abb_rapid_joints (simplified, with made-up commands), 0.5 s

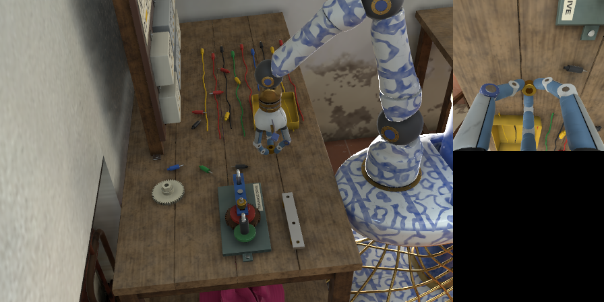R joints 51 9 28 128 -6 44 17, 364 -140 48, 0 0 -100, 81 -59 0, 19, tips 0 -16 146, 16 10 146, -16 9 146. Torso joints 399. Base. Camera 605 931 1037, -8 -74 -67, -98 18 -8
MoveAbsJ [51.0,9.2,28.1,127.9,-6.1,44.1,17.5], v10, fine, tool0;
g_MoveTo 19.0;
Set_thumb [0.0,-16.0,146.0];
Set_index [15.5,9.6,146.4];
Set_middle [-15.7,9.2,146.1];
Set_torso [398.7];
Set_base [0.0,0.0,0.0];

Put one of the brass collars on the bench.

MoveAbsJ [50.4,12.9,26.2,130.7,-9.5,38.2,19.1], v80, fine, tool0;
g_MoveTo 17.9;
Set_thumb [0.0,-17.1,146.1];
Set_index [16.6,9.6,146.4];
Set_middle [-16.8,9.3,146.1];
Set_base [-0.1,0.1,0.0];
